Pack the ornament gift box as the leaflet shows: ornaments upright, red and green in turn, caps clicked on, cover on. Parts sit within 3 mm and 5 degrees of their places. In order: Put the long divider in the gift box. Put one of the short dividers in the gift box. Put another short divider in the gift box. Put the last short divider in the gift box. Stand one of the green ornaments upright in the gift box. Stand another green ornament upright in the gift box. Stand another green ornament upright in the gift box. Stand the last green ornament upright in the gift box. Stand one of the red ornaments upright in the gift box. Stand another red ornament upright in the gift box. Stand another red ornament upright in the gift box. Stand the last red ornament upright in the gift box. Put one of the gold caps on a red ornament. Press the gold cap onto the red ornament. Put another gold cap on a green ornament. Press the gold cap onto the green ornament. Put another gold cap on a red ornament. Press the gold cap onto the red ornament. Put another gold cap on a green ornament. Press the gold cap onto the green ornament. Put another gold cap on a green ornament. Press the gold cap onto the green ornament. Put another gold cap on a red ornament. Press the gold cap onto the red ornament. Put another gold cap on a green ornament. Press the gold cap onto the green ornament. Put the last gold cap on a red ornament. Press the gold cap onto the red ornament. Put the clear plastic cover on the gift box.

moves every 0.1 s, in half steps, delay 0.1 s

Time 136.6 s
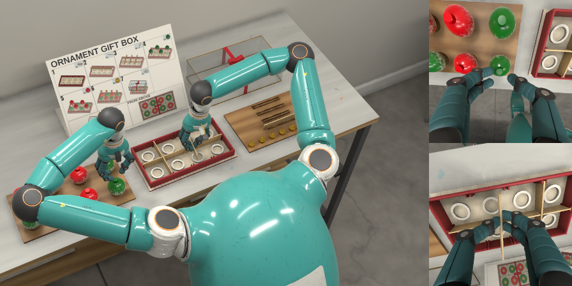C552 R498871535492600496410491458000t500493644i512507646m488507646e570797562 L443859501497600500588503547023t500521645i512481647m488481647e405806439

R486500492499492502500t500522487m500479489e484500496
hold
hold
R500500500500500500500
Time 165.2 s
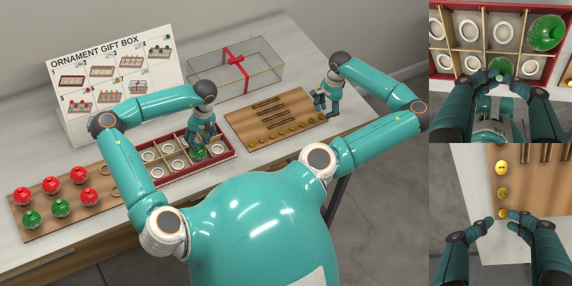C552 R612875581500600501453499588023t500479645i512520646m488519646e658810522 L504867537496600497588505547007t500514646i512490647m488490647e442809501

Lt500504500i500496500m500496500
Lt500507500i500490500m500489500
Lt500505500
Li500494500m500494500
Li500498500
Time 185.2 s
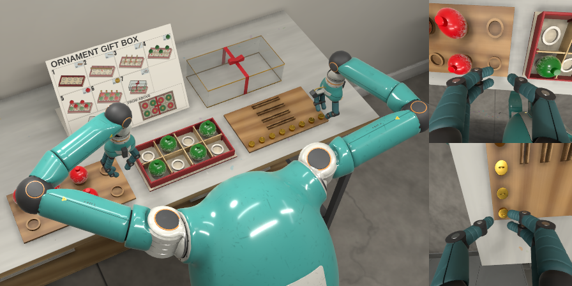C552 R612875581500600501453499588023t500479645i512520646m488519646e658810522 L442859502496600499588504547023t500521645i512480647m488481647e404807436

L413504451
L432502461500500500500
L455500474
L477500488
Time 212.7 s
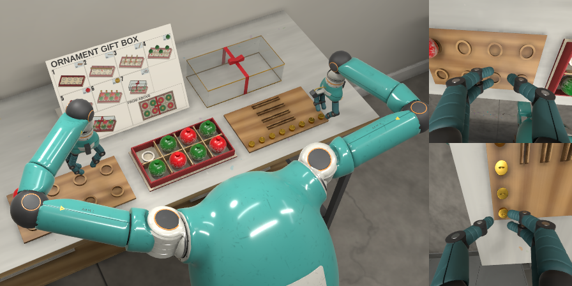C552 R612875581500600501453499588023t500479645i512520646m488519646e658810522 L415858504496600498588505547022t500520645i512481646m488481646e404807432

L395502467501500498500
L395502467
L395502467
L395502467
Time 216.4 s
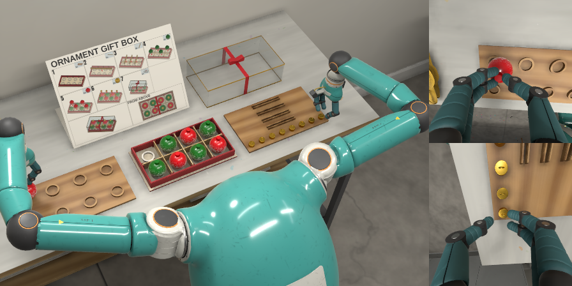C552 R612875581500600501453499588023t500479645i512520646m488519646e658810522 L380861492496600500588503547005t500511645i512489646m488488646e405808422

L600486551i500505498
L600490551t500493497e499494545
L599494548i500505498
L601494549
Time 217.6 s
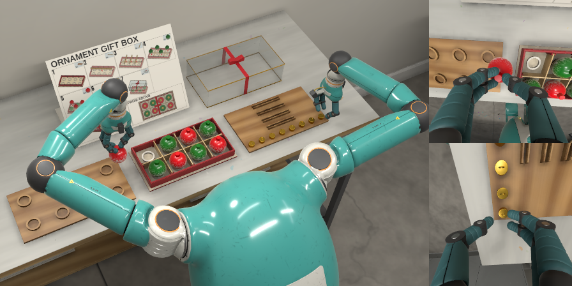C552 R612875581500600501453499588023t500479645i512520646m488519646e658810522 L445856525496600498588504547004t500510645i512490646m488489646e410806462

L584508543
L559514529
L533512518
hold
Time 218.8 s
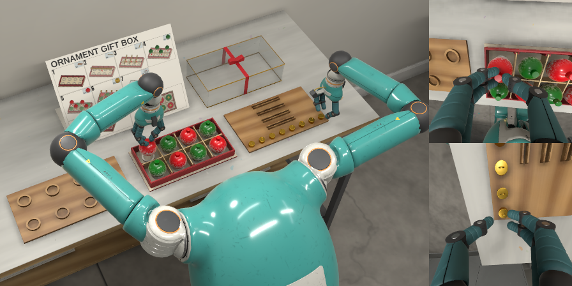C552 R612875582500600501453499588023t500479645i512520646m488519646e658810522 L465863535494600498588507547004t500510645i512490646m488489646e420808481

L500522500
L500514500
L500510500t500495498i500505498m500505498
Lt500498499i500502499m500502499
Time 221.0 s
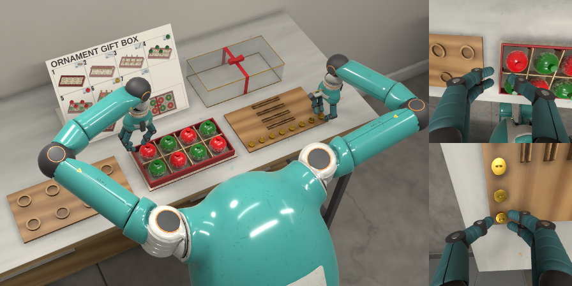C552 R611881582500600501452499588023t500479645i512520646m488519646e657810524 L453857524495600499588505547023t500521645i512481646m488481647e411805463

R500506500i500496500m500495500 L428490432
R500502500t500504500 L428492432499500497500
Rt500499500i500496500m500495500 L429494433
Ri500496501m500495500 L434492437
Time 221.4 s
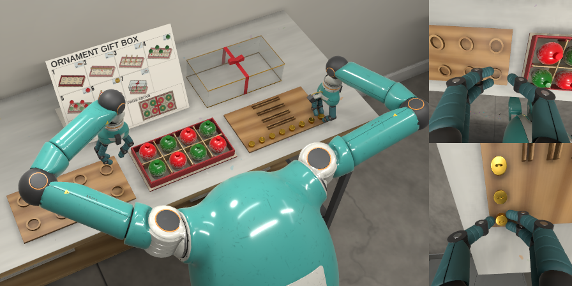C552 R611882582500600501452499588017t500482646i512517646m488516646e657810524 L440855511496600500588504547023t500521645i512481646m488481647e406805447

Rm500495500 L450494453500500500500
Ri500496500m500495500 L469496470
Ri500494500m500495500 L484498487
Rm500500499
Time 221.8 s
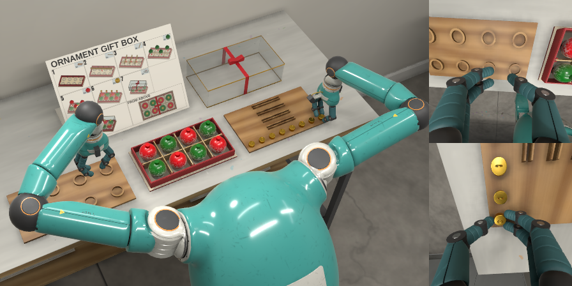C552 R611882582499600501452499588015t500480646i512513647m488511647e657810524 L428854500496600500588503547023t500521645i512481646m488481647e405805431

Ri500499500m500499500 L500500500
Rt500505499i500498499m500497499
Rt500509497i500496498m500494498
Rt500511496i500493497m500492497
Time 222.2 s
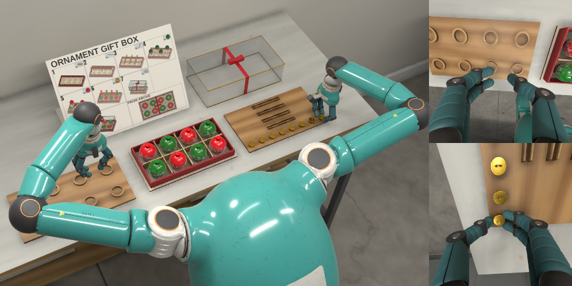C552 R611882582499600501452499588013t500480646i512512647m488510647e657810524 L428854500496600500588503547023t500521645i512481646m488481647e405805431

R500500500
R498484499500496500500i500492497m500492497
R492466498500492500500
R467450489500484500500
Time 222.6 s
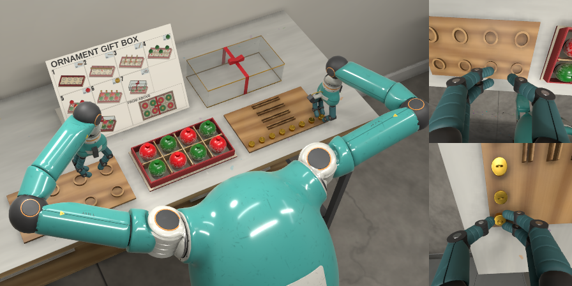C552 R610879582499600501451499587011t500482645i512511646m488509646e657810523 L428854500496600500588504547023t500521645i512481646m488481647e405805431

R438446480500476500500
R414454474501472498500
R402466470498470499500
R399476468498470499500
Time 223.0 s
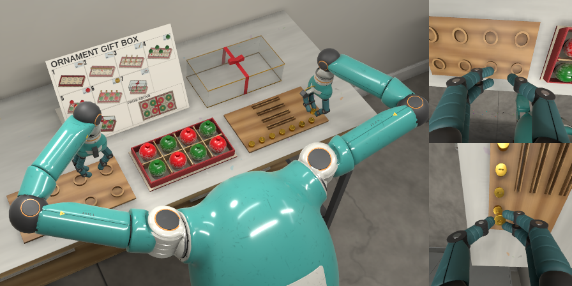C552 R596869578500600502436498577011t500482645i512511646m488509646e653807530 L428853500496600500588504547023t500521645i512481646m488481647e405805431

R397482468500470500500
R395486467499470502500
R395490467499468502500
R396492469499468502500e431474556
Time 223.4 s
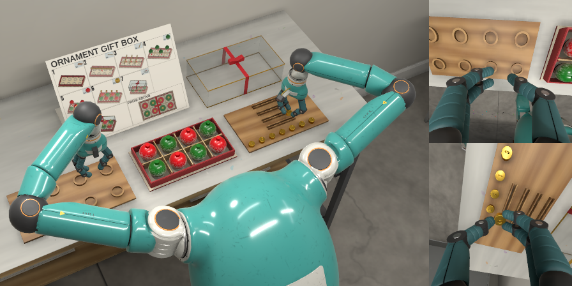C552 R576866571500600501422499563011t500482645i512511646m488509646e645804540 L428853500496600500588504547023t500521645i512481646m488481647e405805431

R396492469499470502500e422468553
R394488468500470500500
R395490467500470500500
R395492467499470502500
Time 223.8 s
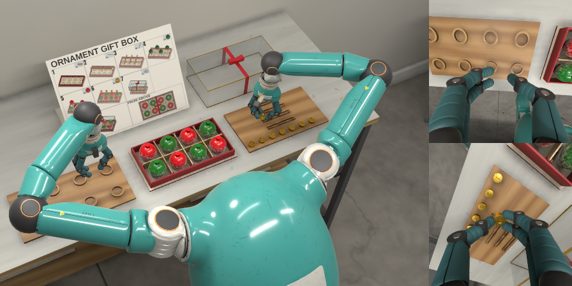C552 R551863564500600501408499540011t500482645i512511646m488509646e622797554 L428853500496600500588504547023t500521645i512481646m488481647e405805431

R397490468499470502500
R397490468499468502500e399482528
R395490467499468502500e398482520
R397490468500470500500e395486514
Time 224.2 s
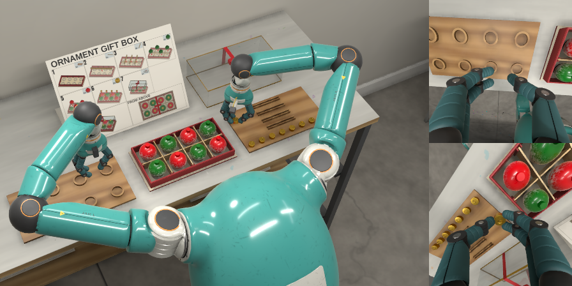C552 R528861556499600500402499517011t500482645i512511646m488509646e600793561 L428853500496600500588504547023t500521645i512481646m488481647e405805431

R397492468500470500500e396492508
R397492468501470503500e395498501
R397490468501470503500e397498493
R397490468499468502500e398500486
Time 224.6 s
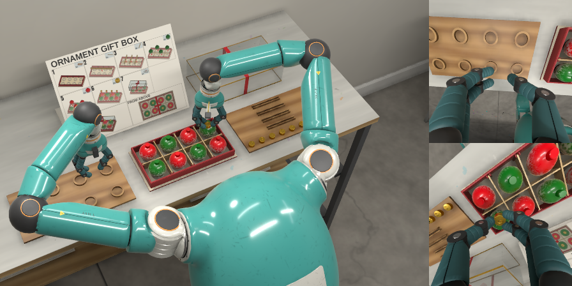C552 R506860549499600500400499495011t500482645i512511646m488509646e577792561 L428854500496600500588504547023t500521645i512481646m488481647e405805431

R397490468500468500500e398502479
R397492468500470500500
R395494467501470503500
R397500468501470503500
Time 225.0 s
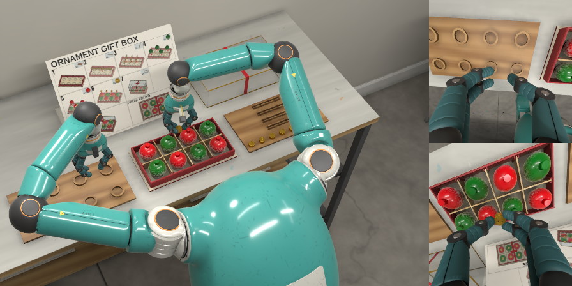C552 R483858542500600499404500472011t500482645i512511646m488509646e554794556 L428853500496600500588504547023t500521645i512481646m488481647e405805431

R402502470501472503500e408516455
R426508476500478500500
R454512484500484500500
R480510494
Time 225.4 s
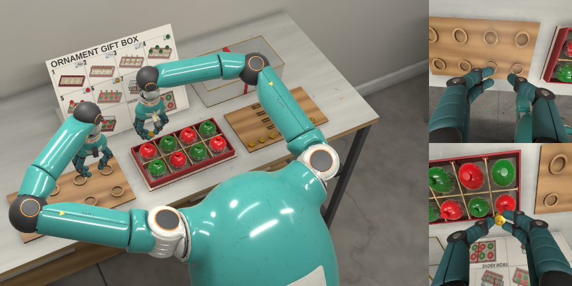C552 R466858537500600499410499455011t500482645i512511646m488509646e540797549 L428853500496600500588504547023t500521645i512481646m488481647e405805431

R496502500501498503500
R500500500
R500500500
R500502500
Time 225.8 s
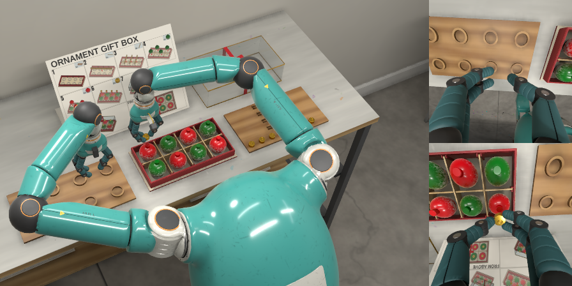C552 R463860536499600499412499452011t500482645i512511646m488509646e538798547 L428854500496600500588504547023t500521645i512481646m488481647e405805431

R503512495
R506522489
R505524491
R502520496
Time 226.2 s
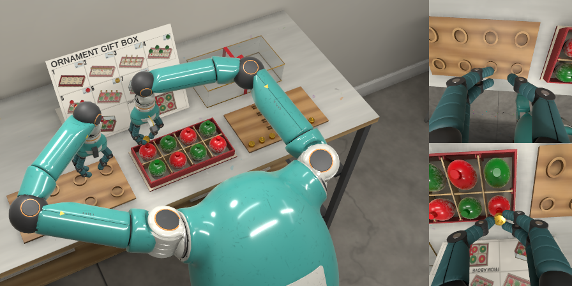C552 R464863534499600499412499452011t500482645i512511646m488509646e538800548 L428854500496600500588504547023t500521645i512481646m488481647e405805431

R500516500
R500512500
R500512500
R500512500
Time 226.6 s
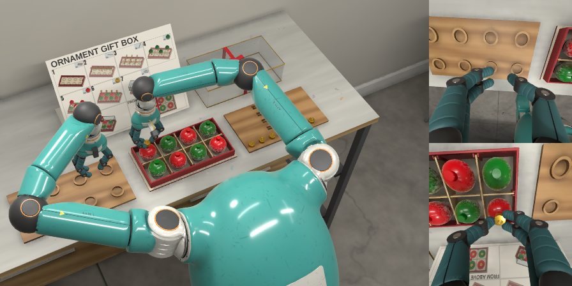C552 R464866534499600499412498452011t500482645i512511646m488509646e538801549 L428854500496600500588504547023t500521645i512481646m488481647e405805431

hold
hold
hold
R500500500
R501502498t500507498i500494498m500495498
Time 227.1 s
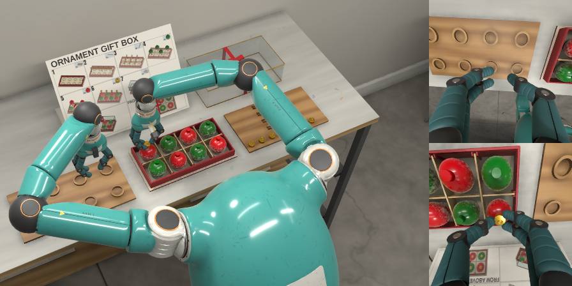C552 R464867534499600499412498452011t500482645i512511646m488509646e538802549 L428854500496600500588504547023t500521645i512481646m488481647e405805431

Rt500502499i500498499m500498499
Rt500499500i500501500m500501500
Rt500498500i500502500m500502500
Rt500497500i500504500m500503500
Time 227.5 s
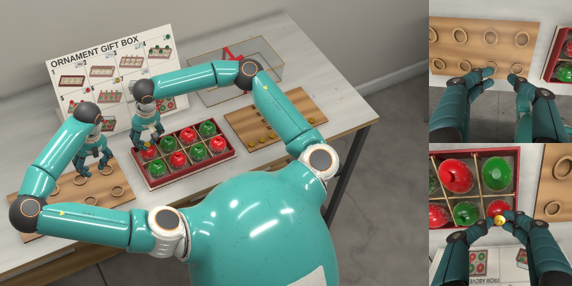C552 R464867534499600499412498452014t500480645i512513647m488511647e538802549 L428854500496600500588504547023t500521645i512481646m488481647e405805431

Rt500497500i500504500m500504500
Rt500497500
Rt500499500i500505500m500507500
Rt500502500m500506500
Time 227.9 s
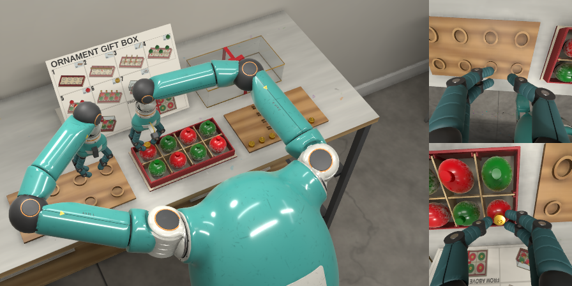C552 R464867534499600499412498452021t500477645i512517647m488515647e538802549 L428854500496600500588504547023t500521645i512481646m488481647e405805431

R504492502
R510484503
R517482507e520482506
R520484509
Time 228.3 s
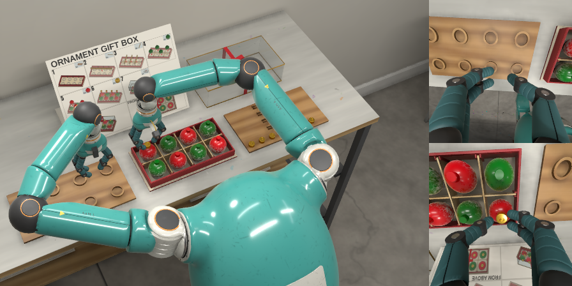C552 R466865534499600499412498452023t500479645i512520647m488519647e539801550 L428854500496600500588504547023t500521645i512481646m488481647e405805431

R519494508
R512502507
R504514505
R501518503
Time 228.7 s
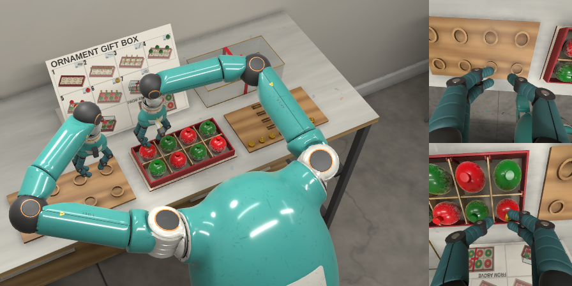C552 R469865536499600499412498452023t500479645i512520647m488519647e543799551 L428853500496600500588504547023t500521645i512481646m488481647e405805431

R502516501500500500500
R502514501m500502501
R502504501i500502501
R500494500
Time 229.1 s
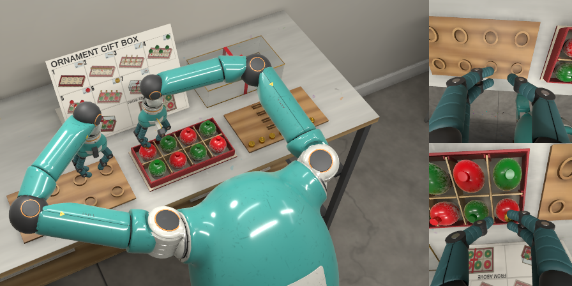C552 R469865536498600499412497452022t500479645i512519646m488519646e543800552 L428853500496600500588504547023t500521645i512481646m488481647e405805431

R489494494m500502501
R479500489m500501500
R481514490
R489524494t500504500i500496500m500495500
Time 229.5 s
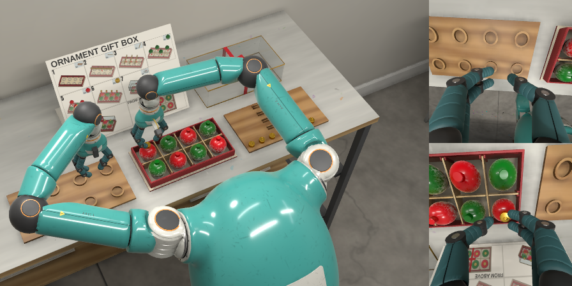C552 R466865535499600499412498452024t500479645i512520647m488520647e541800550 L428854500496600500588504547023t500521645i512481646m488481647e405805431

R496520498i500495500
R500510500t500504500i500495500m500495500
Rt500504500i500495500m500495500
Rt500504500i500495500m500495500
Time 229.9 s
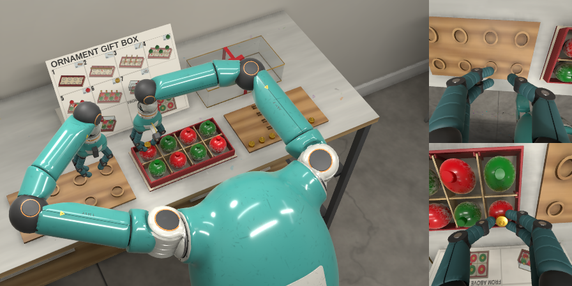C552 R465868534499600499412498452015t500484645i512516647m488516647e539802550 L428853500496600500588504547023t500521645i512481646m488481647e405805431

R500498500t500499500i500494500m500495500
R500496500t500502499i500498499m500498499
R500492500t500507497i500496498m500496498
R500488500t500512495i500495497m500495497
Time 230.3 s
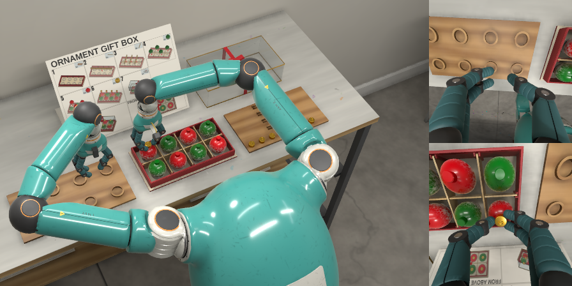C552 R465868534499600499412498452013t500483646i512514647m488514647e539802550 L428854500496600500588504547023t500521645i512481646m488481647e405805431

R500490500t500511496m500494497
Ri500493497m500493497
hold
hold
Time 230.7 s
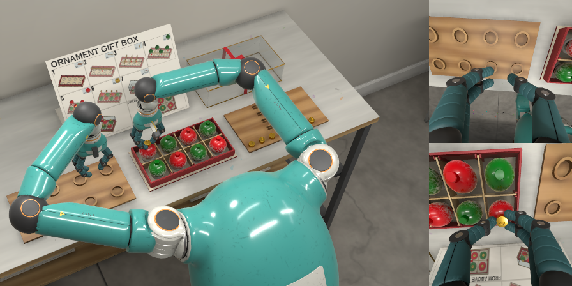C552 R465866534499600499412498452011t500485645i512514646m488514646e539801550 L428854500496600500588504547023t500521645i512481646m488481647e405805431

hold
R500508500e503496499
R500516500
R498512499
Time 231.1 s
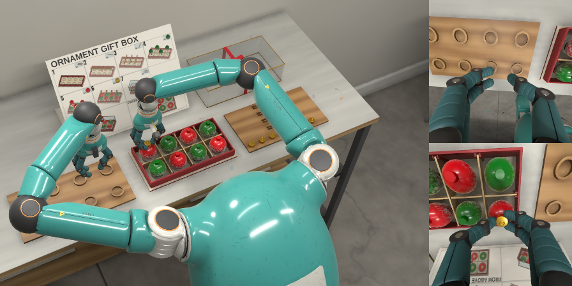C552 R465867534499600499412498452011t500485645i512514646m488514646e539801550 L428853500496600500588504547023t500521645i512481646m488481647e405805431

R500508500t500507497i500495498m500495498
R500502500t500502499i500498499m500498499
Rt500499500i500501500m500501500
Rt500498500i500502500m500502500
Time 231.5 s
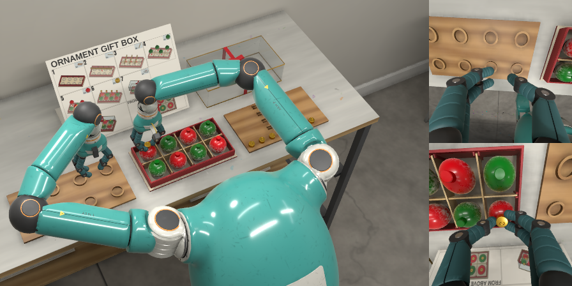C552 R465869534499600499412498452013t500484645i512515646m488515646e539801550 L428854500496600500588504547023t500521645i512481646m488481647e405805431

Rt500497500i500503500m500503500
Rt500496500i500504500m500504500
Ri500504500m500504500
hold
R500498500t500498500i500502500m500502500
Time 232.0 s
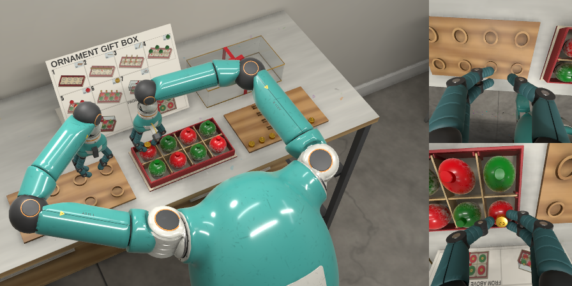C552 R465869534499600499412498452021t500480645i512519646m488519646e539801550 L428854500496600500588504547023t500521645i512481646m488481647e405805431

R500482500
R504464502500502500500t500500501i500499500m500499500
R523456508500510500500t500504499i500497499m500497499
R551460516500520500500t500501500i500499500m500499500
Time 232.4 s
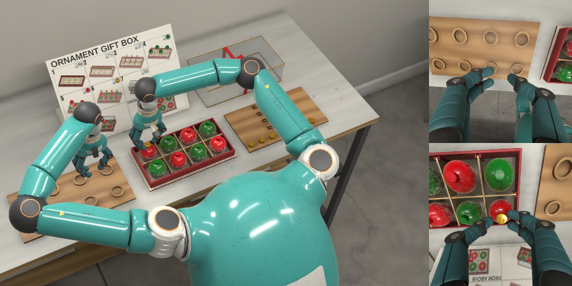C552 R466864535499600499411498454023t500479645i512519646m488519646e541798550 L428854500496600500588504547023t500521645i512481646m488481647e405805431

R578474524500528500500e576466532
R598490530500534500500m500501501e592470536
R605502533500534500500e603482537
R605508533498534499500i500501500e603492532
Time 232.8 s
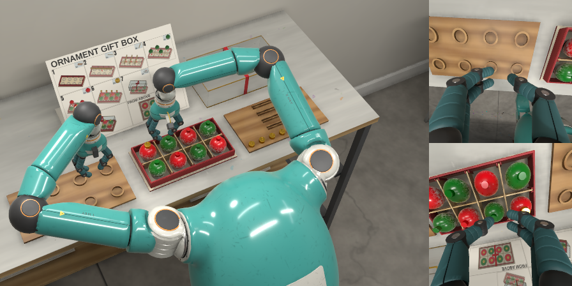C552 R481859539498600500404498471021t500480645i512519646m488519646e555793556 L428853500496600500588503547023t500521645i512481646m488481647e405805431

R606512534498534499500e603492524
R605514533498534499500
R606514532501534498500
R607516533501534498500
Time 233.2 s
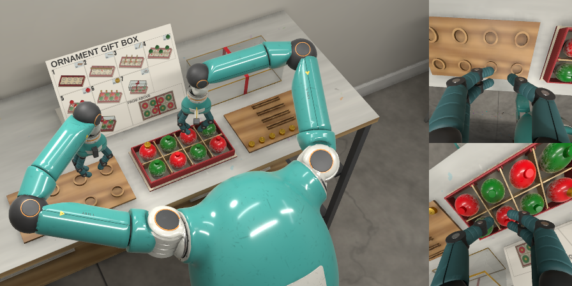C552 R507862547497600500400497499022t500480645i512519646m488519647e584792562 L428853500496600500588503547023t500521645i512481646m488481647e405805431

R605516533498534499500e607506496
R605516533498534499500
R605514533501534498500
R606516534499534497500
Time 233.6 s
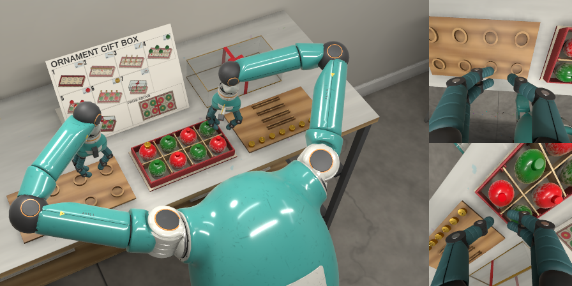C552 R530865554498600500403498525022t500480645i512519646m488519647e608795560 L428854500496600500588503547023t500521645i512481646m488481647e405805431

R605516533499534497500
R606516532501536498500
R606516532501534498500
R606514534500534500500
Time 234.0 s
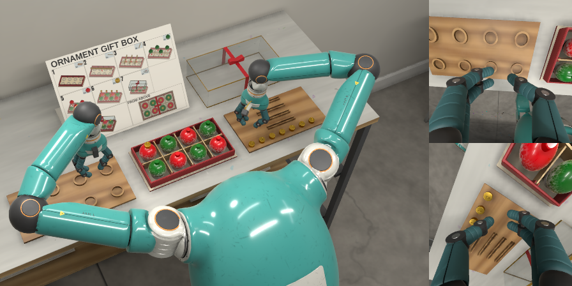C552 R553868561498600501413498550022t500480645i512519646m488519647e630800551 L428854500496600500588503547023t500521645i512481646m488481647e405805431

R606514534500534500500
R605516533501534498500
R605516533501534498500
R606516532498534499500
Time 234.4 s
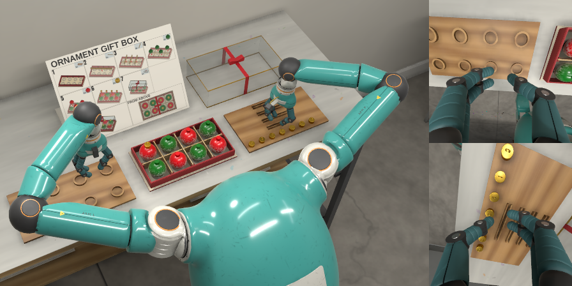C552 R576872569499600502429498570022t500480645i512519646m488519647e647805537 L428854500496600500588503547023t500521645i512481646m488481647e405805431

R606514532500534500500e548522440
R599514531501532498500e540522447
R578510524501526498500
R552508517501518498500
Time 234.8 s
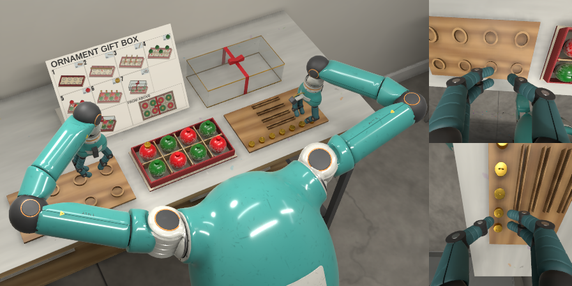C552 R598875575499600501448498585022t500480645i512519646m488519647e656809526 L428853500496600500588503547023t500521645i512481646m488481647e405805431

R525504509
hold
R500500500
hold
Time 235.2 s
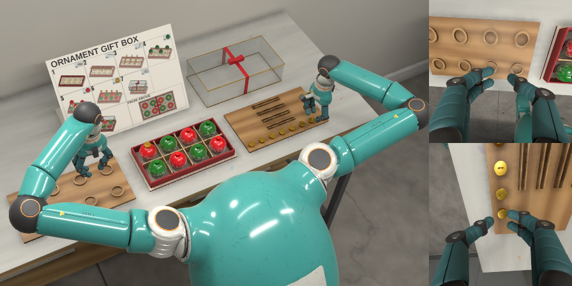C552 R602875577500600502452498588022t500480645i512519646m488519647e657810524 L428854500496600500588504547023t500521645i512481646m488481647e405805431

hold
R497510501
R496518503497500501500
R498524504
R499524502
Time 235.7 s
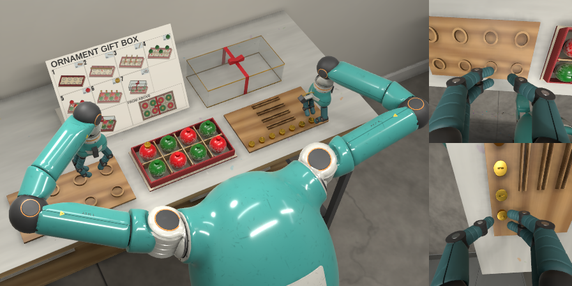C552 R602877577500600501452499588022t500480645i512519646m488519647e656809525 L428854500496600500588504547023t500521645i512481646m488481647e405805431

R500518500
R500512500t500503500i500496500m500495499
Rt500504500
R500504500i500496500m500495500
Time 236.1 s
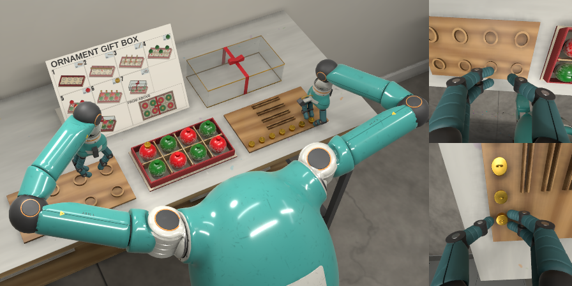C552 R602881577499600501452499588021t500480645i512519646m488519647e656809526 L428854500496600500588504547023t500521645i512481646m488481647e405805431

Rt500504500i500495500m500496500
Rt500499500m500496500
Ri500495500m500495500
Rt500501500i500499500m500499500
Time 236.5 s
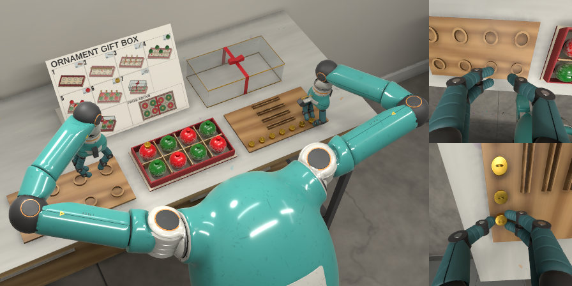C552 R602882577499600501452499588015t500482646i512514647m488513647e656809526 L428854500496600500588504547023t500521645i512481646m488481647e405805431

R500502500t500506498i500498499m500499499
Rt500510497i500496498m500497498
Rt500512496i500494498m500494498
Ri500494498
hold
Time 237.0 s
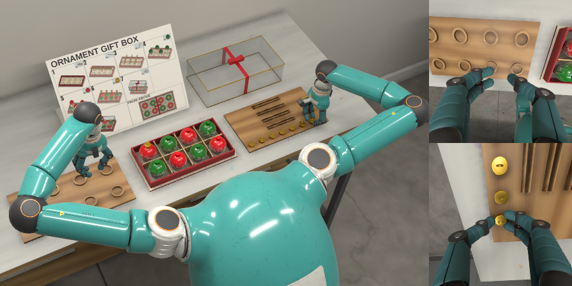C552 R602882577499600501452499588012t500483645i512513646m488512646e656809526 L428854500496600500588504547023t500521645i512481646m488481647e405805431

Ri500494498m500495498
R499498502
R497486501500498500500
R488470498500492500500
R463458489500482500500
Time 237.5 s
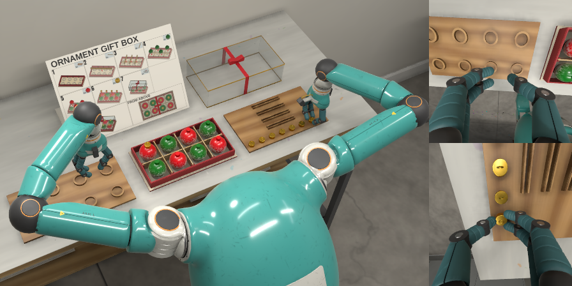C552 R601879577499600501450499587011t500484645i512514646m488512646e655809526 L428854500496600500588504547023t500521645i512481646m488481647e405805431

R433454482500472500500
R413462476500466500500
R404470476500464500500
R401476474500464500500
